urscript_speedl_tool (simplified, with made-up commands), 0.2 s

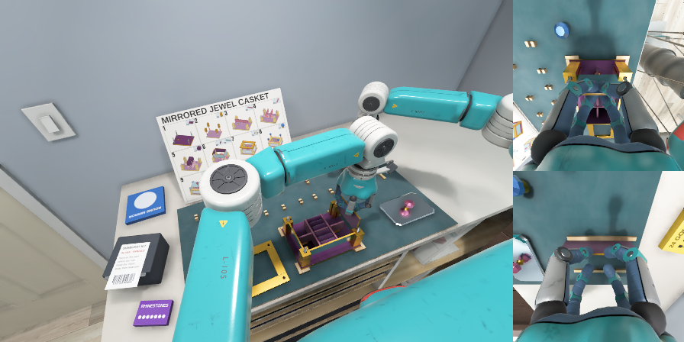R 288 526 589, 0 100 0, 44 0 90, 26, tips 0 -20 123, 20 0 123, 0 20 123, -20 0 123. L 196 496 368, -1 100 -2, 90 0 -44, 2, tips 0 8 122, 8 0 122, 0 -8 123, -8 0 122. Base. Camera 611, -6 68 73, 100 9 0

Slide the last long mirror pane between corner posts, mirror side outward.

right: speedl(in_tool([0.003, -0.006, 0.023, 0.00, 0.00, 0.00]), a=5)
right: rq_move(202)
right: set_thumb([0.000, 0.000, 0.000])
right: set_index([0.000, 0.000, 0.000])
right: set_middle([0.000, 0.000, 0.000])
right: set_ring([0.000, 0.000, 0.000])
left: speedl(in_tool([0.005, 0.000, 0.018, 0.00, 0.00, 0.00]), a=5)
left: rq_move(255)
left: set_thumb([0.000, 0.000, 0.000])
left: set_index([0.000, 0.000, 0.000])
left: set_middle([0.000, 0.000, 0.000])
left: set_ring([0.000, 0.000, 0.000])
set_base([0.000, 0.000, 0.00])
